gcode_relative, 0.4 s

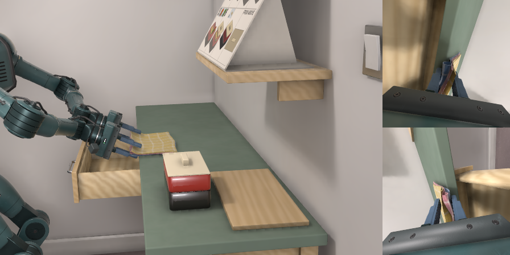R 551 -181 813, 91 -5 -41, -41 2 -91, 27. L 563 8 811, 91 -4 -41, 41 -2 91, 25. Base. Camera 478 -1768 1281, 16 96 -24, 99 -17 -2

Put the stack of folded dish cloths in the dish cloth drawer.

T1 G91 G1 X-3.2 Y0.3 Z-1.3 A0.0 B0.0 C0.0 S9.9
T2 G91 G1 X-4.0 Y0.1 Z0.1 A0.0 B0.0 C0.0 S9.6
